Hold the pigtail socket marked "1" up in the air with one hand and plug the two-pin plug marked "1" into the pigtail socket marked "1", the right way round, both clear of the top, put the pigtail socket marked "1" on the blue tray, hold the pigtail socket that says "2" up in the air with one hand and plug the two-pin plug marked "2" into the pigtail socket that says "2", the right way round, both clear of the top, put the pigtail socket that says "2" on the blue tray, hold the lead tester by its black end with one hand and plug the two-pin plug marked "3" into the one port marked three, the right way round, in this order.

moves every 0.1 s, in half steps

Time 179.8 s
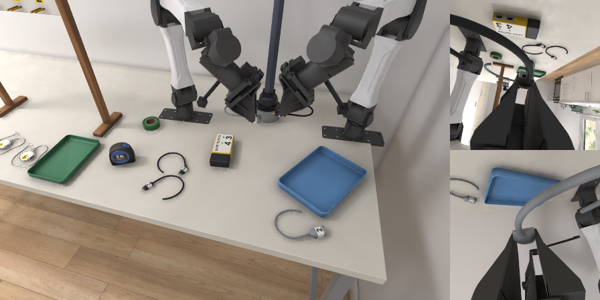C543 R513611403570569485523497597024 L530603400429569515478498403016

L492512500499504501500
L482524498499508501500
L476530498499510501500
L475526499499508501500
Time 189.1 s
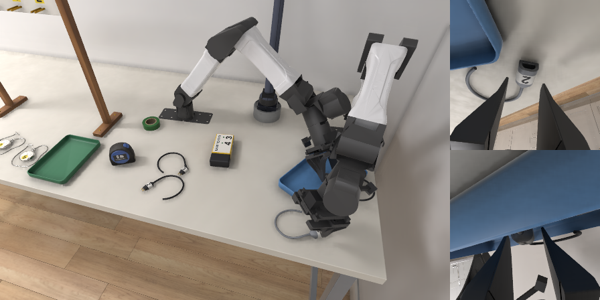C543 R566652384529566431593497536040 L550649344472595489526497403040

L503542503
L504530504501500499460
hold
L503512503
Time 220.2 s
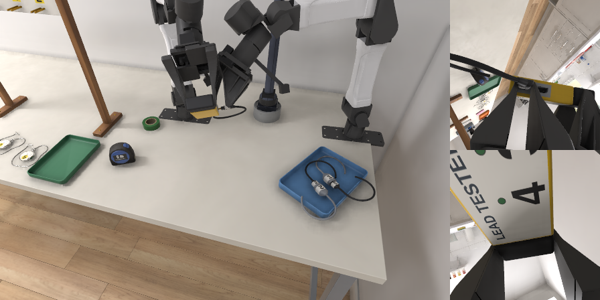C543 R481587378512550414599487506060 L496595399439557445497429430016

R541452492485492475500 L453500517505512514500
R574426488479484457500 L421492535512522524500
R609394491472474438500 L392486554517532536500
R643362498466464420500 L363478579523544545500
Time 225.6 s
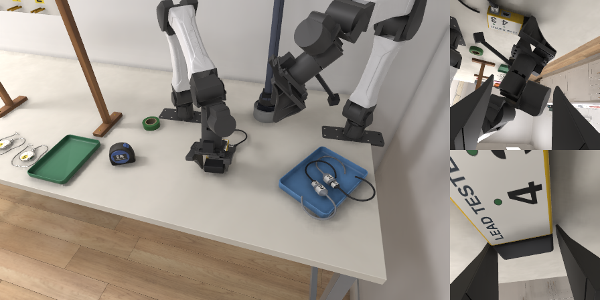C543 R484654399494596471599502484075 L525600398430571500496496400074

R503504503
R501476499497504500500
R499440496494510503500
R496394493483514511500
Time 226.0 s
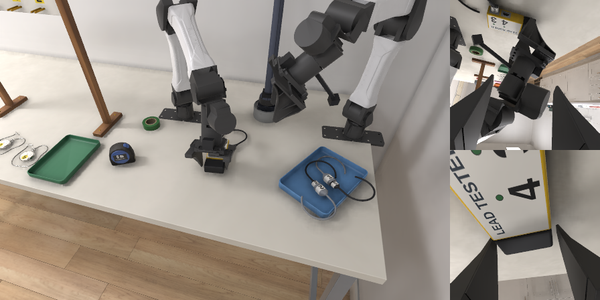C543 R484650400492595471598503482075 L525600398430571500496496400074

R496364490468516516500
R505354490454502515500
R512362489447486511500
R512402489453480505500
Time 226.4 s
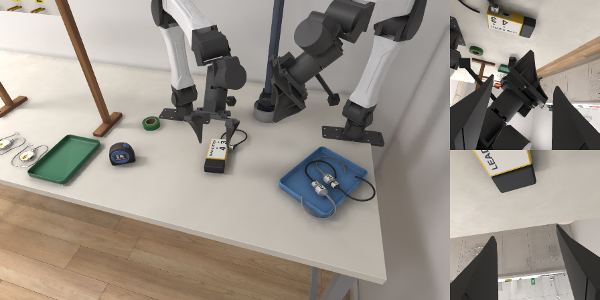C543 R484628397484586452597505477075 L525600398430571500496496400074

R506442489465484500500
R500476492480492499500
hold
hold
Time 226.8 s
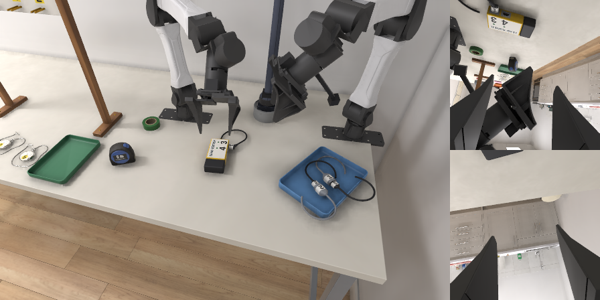C543 R486618395489574434599502485075 L525600398430571500496496400074

R501498501499500501500
hold
hold
hold
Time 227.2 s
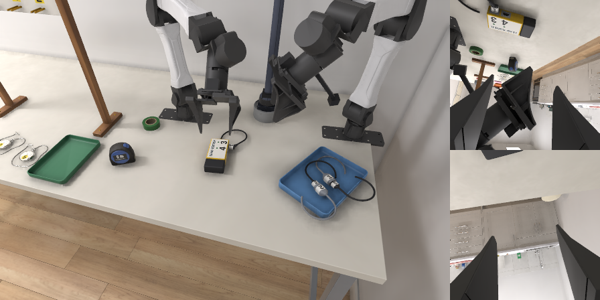C543 R486618395489574434599502486075 L525600398430571500496496400074

hold
hold
hold
hold
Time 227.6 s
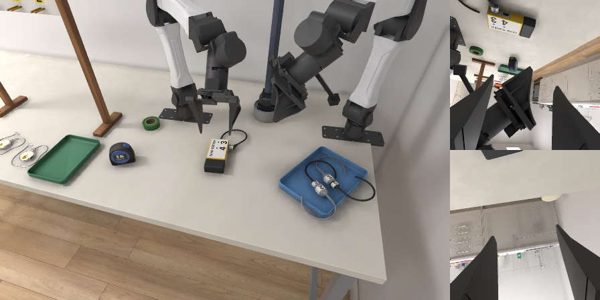C543 R486618395489574434599502486075 L525600398430571500496496400074

hold
hold
hold
hold
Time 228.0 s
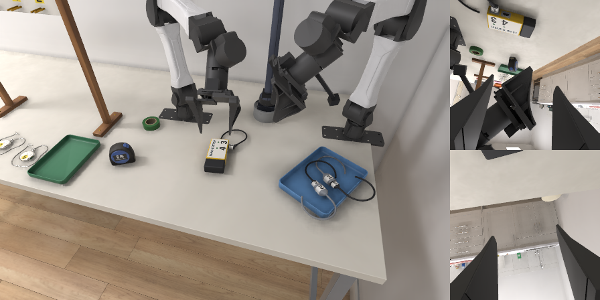C543 R486618395489574434599502486075 L525600398430571500496496400074

done
